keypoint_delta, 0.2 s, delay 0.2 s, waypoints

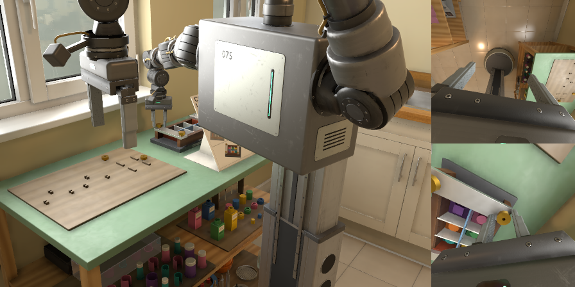R -230 609 1670, 0 100 0, -100 0 -4, 35. L -164 241 633, 0 100 0, -62 0 79, 110. Base. Camera 693, 1 38 92, 100 -2 0

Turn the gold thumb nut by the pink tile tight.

R499500500495499522507499477 L500500500
